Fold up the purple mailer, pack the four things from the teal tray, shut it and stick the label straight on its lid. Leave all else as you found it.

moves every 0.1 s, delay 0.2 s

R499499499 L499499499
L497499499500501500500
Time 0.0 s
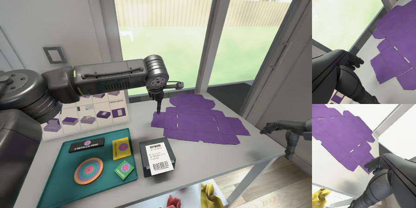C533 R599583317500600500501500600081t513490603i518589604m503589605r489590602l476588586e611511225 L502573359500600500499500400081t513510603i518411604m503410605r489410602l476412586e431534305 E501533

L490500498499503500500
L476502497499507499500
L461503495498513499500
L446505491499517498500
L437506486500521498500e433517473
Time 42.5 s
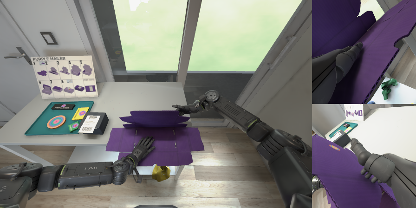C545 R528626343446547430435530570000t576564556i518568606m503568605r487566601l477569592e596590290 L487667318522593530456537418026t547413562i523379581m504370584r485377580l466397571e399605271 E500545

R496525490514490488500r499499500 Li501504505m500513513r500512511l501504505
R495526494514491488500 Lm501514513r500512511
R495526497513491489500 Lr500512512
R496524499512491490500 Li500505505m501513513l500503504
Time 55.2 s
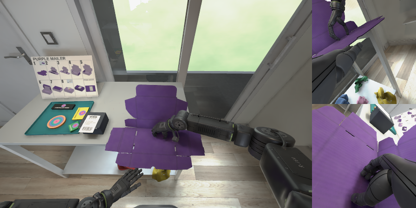C545 R505653337500600500405501532039t513513605i517564605m504565605r490566602l476568592e589592294 L474670278540591506447529420024t547413562i523380581m503372586r485377580l466397571e382595250 E500545

L507473508501496498500
Rt500502499i501503501 L506472510499498500500m500497496
Ri501504501m499503501 L507472513497498502500i500499500
L508474515497497503500m502496495r501500500
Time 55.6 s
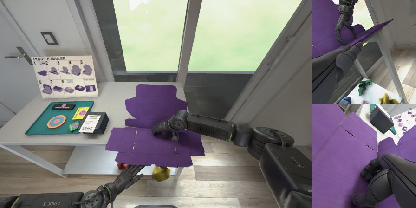C545 R505653337501600500405501532039t512512605i517564605m503564605r490566602l476568592e589592295 L477664284543590511454532417023t547413562i523380581m502374589r485377580l466397571e383595252 E500545

Ri501505501m499504501 L509477519498497504500m503495495e504494521
Rt500502500m500504501 L510481523499497505500e507497524
R502511498i501505501 L509486526500497508500m503494493r501496495e510498527
Rt500502501 L507490528501498511500m502493492r501495494
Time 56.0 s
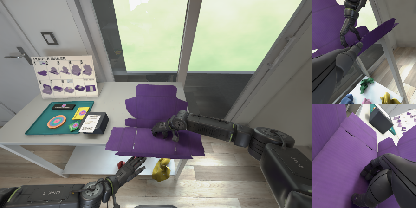C545 R505653338500600500405500532039t513513604i517564605m503564605r490566602l476568592e589592295 L479656289540591508456527414023t547413562i523379581m503376590r485382587l466397571e383592257 E500545

R502512498t500501501 L504496528501499513500m500493492r500495493
Rm500503501 L501502527501501513500m499495494r499493492
R501512498 L499507525500502512500m498499499r498493492
Ri502504501 L498510522500503511500m498503503r497493492
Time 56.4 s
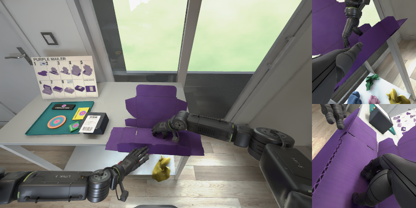C545 R505654338500600500405500532038t513514604i517565605m503566605r490566602l476568592e589592295 L481652298529595509456522413026t547413562i523379581m506369583r488383586l466397571e386592267 E500545

L498511519499503509500m499503504r496497496
Rt500499500 L497511515498503506500r496498497
Rm500503501 L498509512497502504500r496500500
Lm497503503r496501501
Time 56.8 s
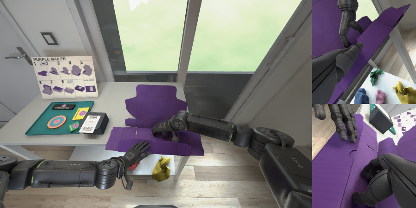C545 R505654338500600500405500533038t513515604i517565605m503566605r490566602l476568592e589592295 L480655305517598510451517415026t547413562i523379581m505369583r487375578l466397571e390592273 E500545

Rt501499501 L500506507m496505505r496502503
Rt501498501 Lm496505506r496502503
R501513498m501502502 Lm495505507r496503503
Ri502504501 Lm495506507r495503504
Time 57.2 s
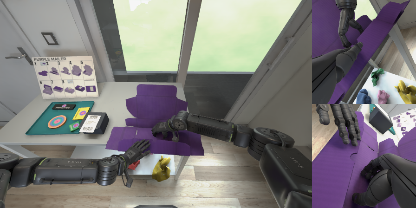C545 R505654338500600501405499533039t512514604i517565605m503566605r490566602l476568592e589592295 L480656307516598511449518416026t547413562i523379581m507368582r486375577l466397571e390592274 E500545

Rt502497500m501501501 Lm494506507r495502502
Lm493505505
Lm493507507r496503504
Ri502505500 Lm493507508r496504505
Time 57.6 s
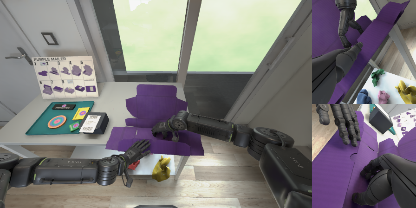C545 R505654338500600501405500533039t512514605i518565606m503566606r490566602l476568592e589592295 L480655307516598511449518416026t547413562i523379581m506369583r486375578l466397571e390592274 E500545

Rm500501501 Lm493506507r496505506
Rt502497501 Lm493507507r496504505
Lm492508508r496505505
Rt502496501
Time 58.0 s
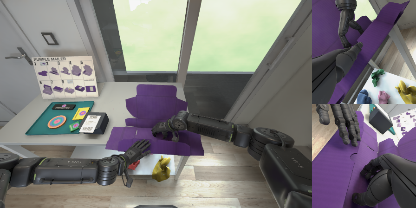C545 R505654338500600501405499533039t512514604i518566605m503566605r490566602l476568592e589592295 L480655307516598511448518416026t547413562i523379581m505369584r485376579l466397571e390592274 E500545

hold
Rt503496500i500504500 Lm492508508r497506506
Ri500503500 Lm492508509r497505506
hold
Rm501501501 Lm492509509r497505506
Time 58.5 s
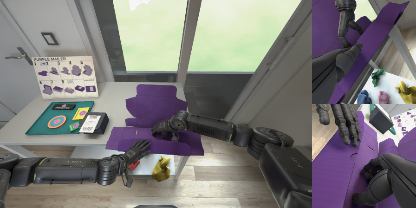C545 R505654338500600501405500532039t512514605i519566605m503566605r490566602l476568592e589592295 L480655307516598512448518417026t547413562i523379581m505370584r484376579l466397571e390592274 E500545

Ri500503501 Lr498507507
Rt504496501i499503501 Lm491509509r498507507
Lm491509508r498507507
Lm491508507r498507508
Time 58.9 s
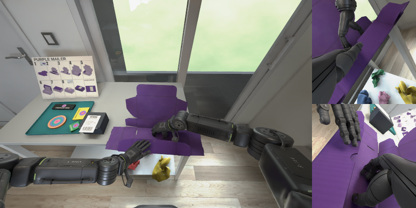C545 R505654338500600501405500532040t512514604i518566605m503566605r490566602l476568592e589592295 L480655307516598512448519417025t547413562i523379581m505371585r484377580l466397571e390592274 E500545

R502513499 Lm491507506
Lm491509508r499508508
Rt505495500i499502500 Lr499507507
hold
Lr499508508
Rm501501501
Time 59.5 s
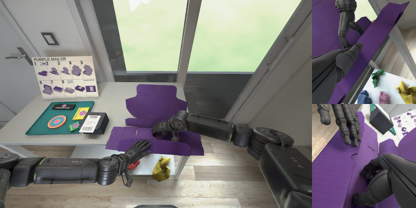C545 R505654338500600501405500532040t512513604i518566605m503566605r490566602l476568592e589592295 L480655308516598512448519417025t547413562i523379581m504371585r484377581l466397571e390592274 E500545

Lm490509508r500508509
hold
Rt504497501 Lr500509509
hold
Rt504498501 Lm490509508
hold
Ri499501501m500501501
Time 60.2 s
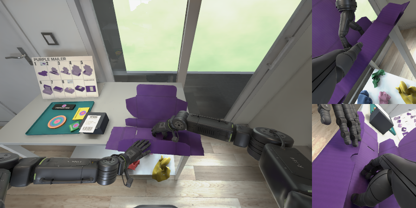C545 R505654338500600500405500532041t513512605i518566605m504566605r490566602l476568592e589592295 L480655308516598512448519417025t547413562i523379581m504371586r484378581l466397571e390592274 E500545

Lr501509509
hold
Rt503498500
Rt503499500i500501500 L497508501
L495499494495498501500m489509508
L492489485495499499500r501510509
L488483478495501499500
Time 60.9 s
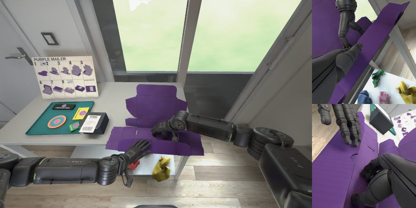C545 R505654338500600500405500532041t513512605i517566605m503565605r490566602l476568592e589592295 L480655307516598512448519417025t547413562i523379581m504371586r485378581l466397571e390592274 E500545

L484482474495503499500r500499500e481479485
Rt502501500 L480485473494506501500m500504504r500496496
L474490473493508502500m501500501r500495495
L468495475492511504500m502498499r500495494
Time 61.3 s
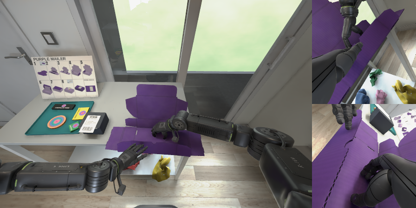C545 R505653337500600500405500532041t513511604i518565605m504565605r490566602l476568592e589592295 L476649299517598508446516417021t547413562i523379581m495379593r485385589l466397571e385587269 E500545

Rt502502501 L462498478491512506500m505493494r500494495
Rm499502501 L454500487491512507500m507493493r500497497
L447500496490511508500m506494494r500499499
Rt502502500 L443500504491510508500
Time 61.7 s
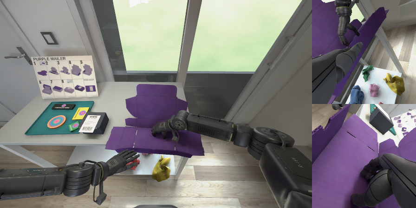C545 R505653337500600500405500532041t513512605i518565605m504565605r490566602l476568592e589592295 L464646290512599497435506424023t547413562i523379581m499376591r485378582l466397571e377576260 E500545

L445499507492508507500
Rt501503500m499503501 L462499506494506504500
L481499504m500500499
R503512499
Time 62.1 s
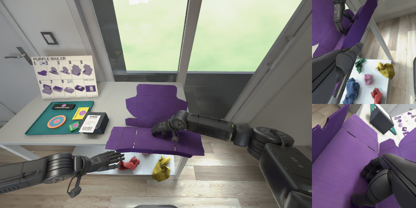C545 R505653337500600500405500532041t513512605i518565605m503565605r490566602l476568592e589592295 L444646290502599487427493432025t547413562i523379581m503371586r485379582l466397571e372564248 E500545

Rt501504500
Ri500501501
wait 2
Rt501504500 L501501501
L501501502
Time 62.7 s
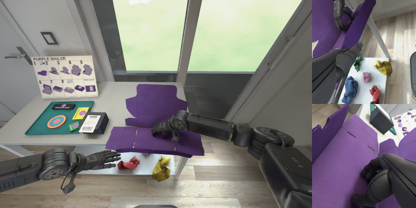C545 R505653337500600500405500532041t513512605i517566605m503565605r490566602l476568592e589592295 L442646291501599485426491434025t547413562i523379581m503371585r485379582l466397571e372563246 E500545

Rt501505500
Rm500503501 L500501502
hold
Rt501505499
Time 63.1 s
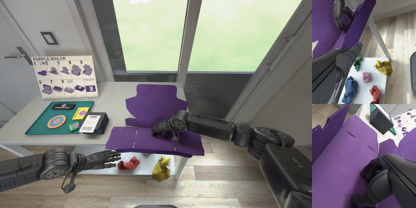C545 R505653337500600500405500532041t513512605i517566606m503566605r490566602l476568592e589592295 L442646291501599485426491434025t547413562i523379581m503371585r485379582l466397571e372563246 E500545

hold
L498502505500500501500
L495506514500502502500
Rt500502500 L494507523501503502500
Rt500501500 L496505530502505502500
L500502533503507502500
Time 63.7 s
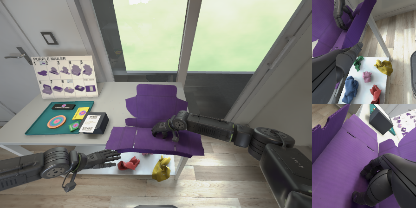C545 R505653337499600500405499532037t514516604i518566606m503565605r490566602l476568592e589592295 L441647293500599485425490434025t547413562i523379581m503371585r485379582l466397571e372563247 E500545

Rt499500500 L503501533504510502500e507500529
L506500533504512503500
Rt499499501 L508500532503513503500r499499499
Rm500503501 L511501532503513503500m500499500
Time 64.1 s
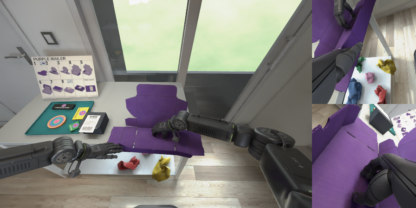C545 R505653337499600500405499532037t513516604i518566606m503565605r490566602l476568592e590592295 L440649303497599488420490440025t547413562i523379581m503371585r486379583l466397571e374565256 E500545

Rt499498501i500501500 L513503531502512501500
L516505530502512500500
Rt498497500 L517506527502512500500m499499499
Ri500501500 L521507523502513499500
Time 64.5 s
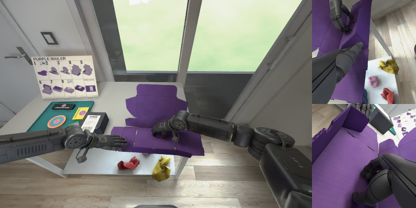C545 R505653337500600500405500532037t513516605i518565606m503565605r490566602l476568592e589592295 L443649314492599492412489453025t547413562i523379581m504372587r485378582l466397571e378565267 E500545

Rt498497500 L525507517502515498500i500502502
Rt498497500 L528508513501515498500i500502502m500498498
Rt498496501 L527510511501513498500i500501501
L526510511501510498500i500499498
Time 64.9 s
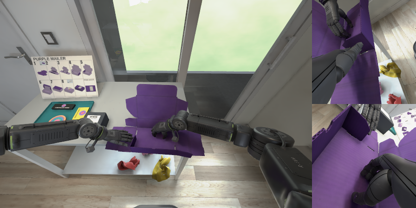C545 R505653337500600500405500532037t513515604i518565605m503565605r490566602l476568592e589592295 L450651323493600495406491468025t547413562i522380583m504371586r485378582l466397571e384567278 E500545

Rt497496501m500504502 L524511511501508498500
Rt497495500 L523509507501507499500i500498497
L521506501501508499500e514506513
L516503497501507499500i500499499e509504508
